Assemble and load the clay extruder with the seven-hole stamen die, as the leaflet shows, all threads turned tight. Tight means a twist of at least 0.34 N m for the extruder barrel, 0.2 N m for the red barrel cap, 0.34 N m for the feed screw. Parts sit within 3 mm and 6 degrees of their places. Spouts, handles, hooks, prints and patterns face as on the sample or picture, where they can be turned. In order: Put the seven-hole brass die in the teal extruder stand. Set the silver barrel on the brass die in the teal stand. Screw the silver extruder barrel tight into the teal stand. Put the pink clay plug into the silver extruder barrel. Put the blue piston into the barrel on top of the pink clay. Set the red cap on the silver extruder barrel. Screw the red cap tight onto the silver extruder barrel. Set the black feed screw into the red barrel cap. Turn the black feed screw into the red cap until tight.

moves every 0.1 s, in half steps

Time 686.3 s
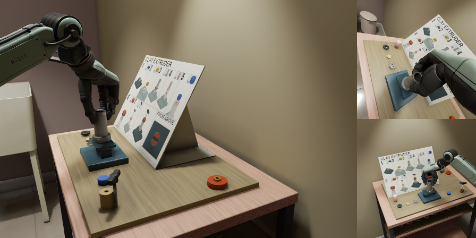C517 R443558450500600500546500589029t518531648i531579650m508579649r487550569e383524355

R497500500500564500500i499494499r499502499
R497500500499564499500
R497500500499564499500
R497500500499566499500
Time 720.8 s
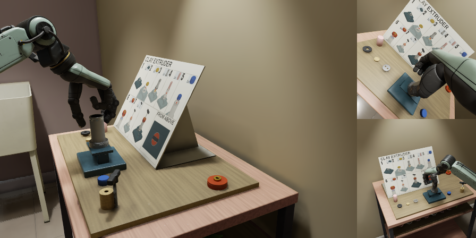C517 R439559448501600500576500565049t519522649i531590650m508590650r487548580e378525353

R494498494500494500500
R499498493500494500500
R503498489500494500500
R510498485500492500500
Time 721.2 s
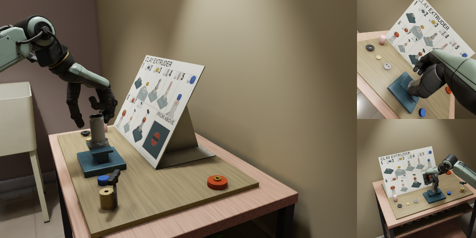C517 R439559446501600500573500568049t519522649i531590650m508591650r487548580e377525351

R515498480500490500500
R517498481500490500500
R517498481500490500500
R513498485501492501500
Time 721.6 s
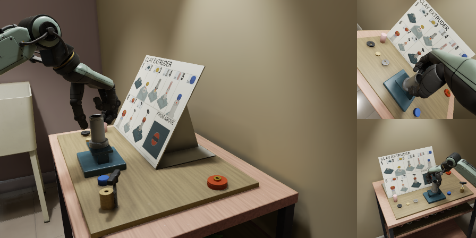C517 R442559442500600500568500574049t519522649i531590650m508591650r487548580e377525349

R510498487500494500500
R507498493
hold
hold
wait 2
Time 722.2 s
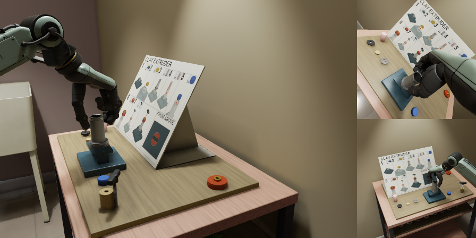C517 R443558441501600500566500575049t519522649i531590650m508591650r487548580e377525348

R499500501500500503500t500505500i500498500m500497500
Rt500506500i500496500m500495500
Rt500506500m500495500
Rt500504500i500496500m500495500
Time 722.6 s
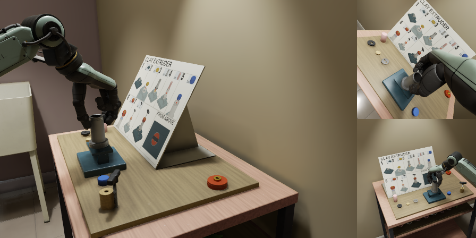C517 R443558441499600500566501575039t519528649i531587650m508586650r487548580e378525349

Rt500504500i500496500m500495500
Rm500495500
Rt500504500i500496500m500495500
Rt500499500i500496500m500495500
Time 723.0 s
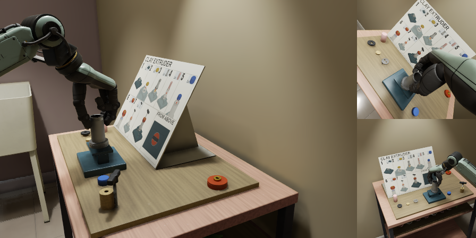C517 R443558441499600500566501575032t519530649i531582650m508580650r487548580e378525349

Rm500499500
R500502500500506500500t500501500i500501501
R499504499500512500500t501515497i499496499m500494498r500500498
R499506499500518500500t503528492i499489497m500487495r500500496
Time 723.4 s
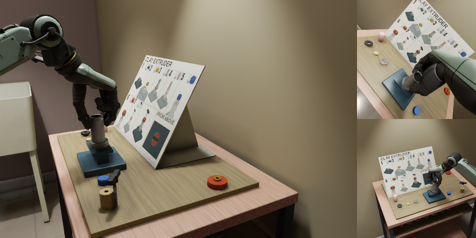C517 R443559441499600500571500571030t519532649i530581650m508580650r487549579e377525349

R500504500500520500500t504536487i498483494m499482492
R500504500500520500500t505534488r500500496
R500504500500518500500t506534488i498485495m499481492r500500497
R500502500500512500500t508534488r500500497
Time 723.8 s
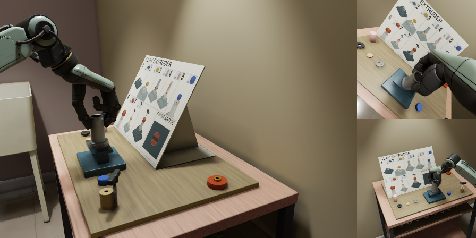C517 R443559441500600500580500561027t515533648i531579649m508579649r487549574e377525349

Rt509534488r500501497
hold
Rt510534488i497486496r500501497
R500502500500504500500
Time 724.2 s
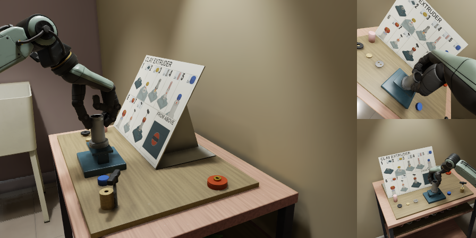C517 R443559441499600500580500560027t515533648i531579649m509579649r487550571e377525349

R500504500500516500500t511534488r500501497
R500504500500526500500
R500504500500520500500
Rt513534488i497486496r500501499
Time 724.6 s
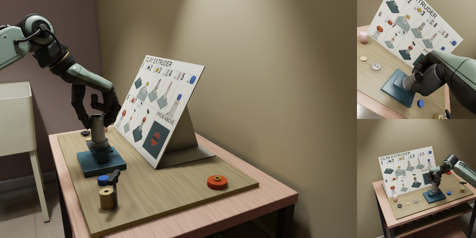C517 R443559441500600501587500550027t513533648i531578649m509580650r487551568e377525350

R501504499
Rt515534487
R501504499499506499500
R501504499499518499500t516535487
R501504499500528500500
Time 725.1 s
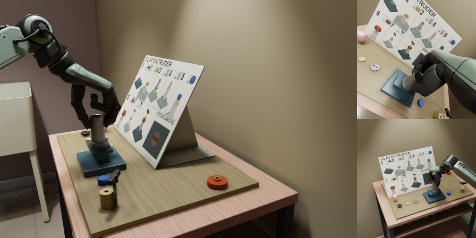C517 R443559441500600500589500545027t513533648i531578649m509580650r487551568e377525351

R501504499499522501500t517535487m498480492
hold
R503504497500504500500t520535487
hold
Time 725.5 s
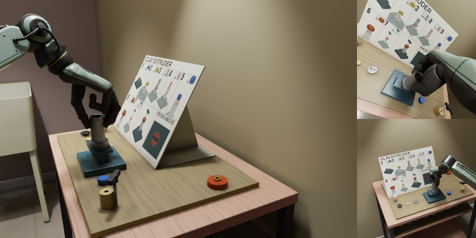C517 R443559441500600500592500538026t514534648i531578649m508579650r487551568e377525352

hold
R503504497499518501500
R503502497499530501500
R501502496500524500500
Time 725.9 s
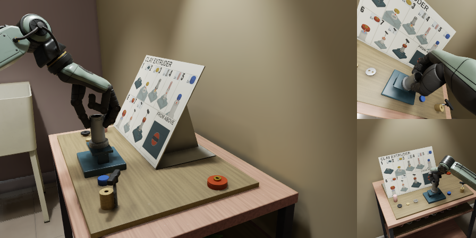C517 R443559441500600501596500530026t515533648i532577649m508580650r487551568e377525354

R501502496
Rt519535487
R501502496499506501500
hold
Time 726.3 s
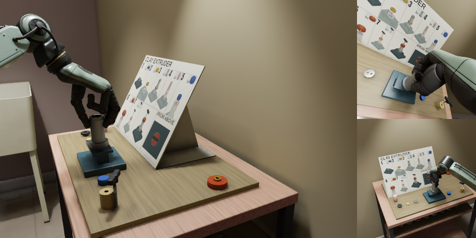C517 R443559441500600501596500527026t515533648i532577649m508580650r487551568e377524354

hold
R501504496499504501500t515527491i497490497m499484494
R501504496499502501500t506509498i499497499m500494498
R503504494500504500500t500499500i500501500m501500500
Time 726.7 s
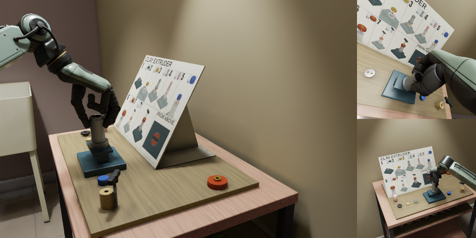C517 R443559441500600501596500527027t515532648i532578649m508580650r487551568e378524354

R503502494500506500500m500501500
R501490496499506501500i500501500
R500476497t501500500m499501500
R499456499t500498500i500502500m500503500
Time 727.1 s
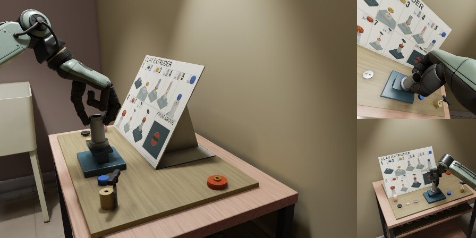C517 R443556441499600500597501525032t515531648i532581650m507582650r487551568e378524355

R497444506t501497500i499501500r500500501
R492460538500498500500i499502500
R485490570500496500500t502498500r500498504
R481512593500494500500t502499500r500499506
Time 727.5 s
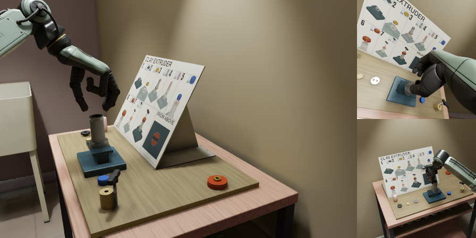C517 R441550451500600500596500526037t517528648i531583650m508584650r487550570e380522363

R480522600500492500500t503500500r500499506
R480524597500492500500r500499507
R478524596500494500500
R478524596501494499500i499501500r500499504
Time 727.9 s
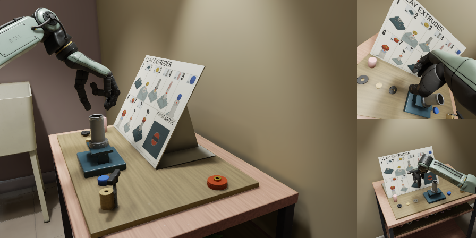C517 R436555472500600499595501531037t519528648i531583650m508584650r487549578e383517378

R478526599503494500500
R478526599503492500500
R480526597503492500500
R481526587503494500500
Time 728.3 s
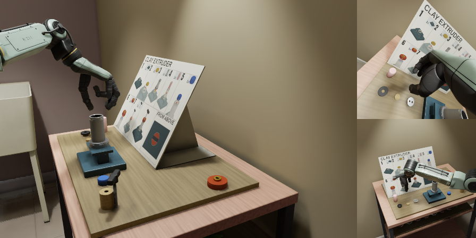C517 R431561494499600499593501536038t519528648i530584650m508584650r487549579e384508394

R483524577503496500500
R486522566501496499500
R489524555501496499500
R491524542503496500500
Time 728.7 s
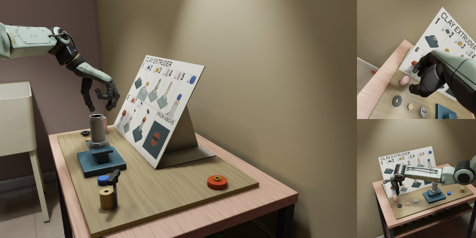C517 R428566508500600499592500539038t519528648i530584650m508584650r487549579e384496408

R495520524
R498514510
R500508503
R500502500
